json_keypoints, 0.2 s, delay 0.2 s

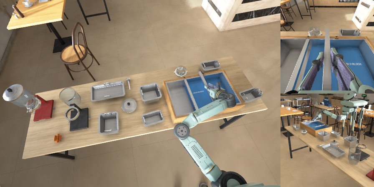R 857 -187 198, 80 0 -59, 0 -100 0, 19. Base. Camera 360 387 1194, 49 -3 -87, -19 -98 -7
{"arm": {"points": [760.0, -186.9, 268.8, 856.5, -167.1, 197.5, 856.5, -206.6, 197.5]}, "base": [0.0, 0.0, 0.000]}

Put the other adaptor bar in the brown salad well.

{"arm": {"points": [759.1, -201.2, 262.1, 855.7, -191.1, 190.9, 855.7, -211.1, 190.8]}}
